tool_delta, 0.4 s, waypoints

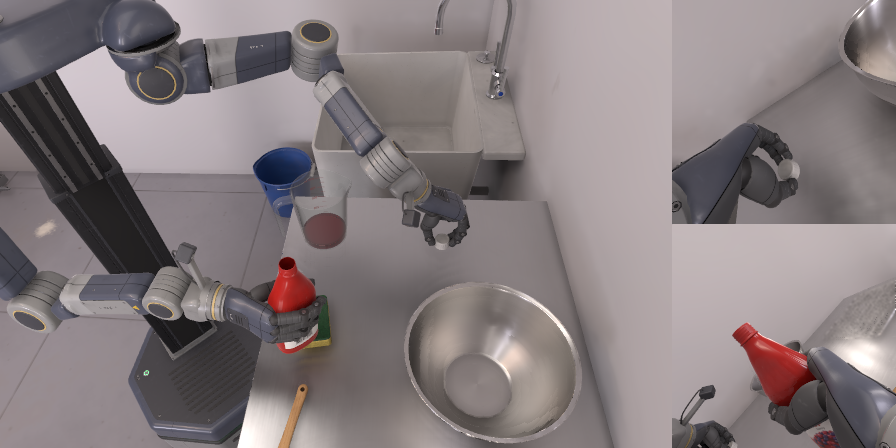R -88 616 396, 89 17 43, 45 -9 -89, 20, tips 18 26 124, 20 68 124, 3 53 128, -13 58 120, -27 66 109. L 158 726 584, 0 100 -1, -100 0 -7, 23, tips 15 -27 124, 23 -65 125, 6 -65 125, -10 -42 56, -22 -42 51. Camera 793, -6 75 66, 100 8 0

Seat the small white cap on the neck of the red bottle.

R514477622497506496485t502538485i500495499m502483492r500499499l500500500 L513522341500500498485t502481495i499509497m500508497r500500500l501501501
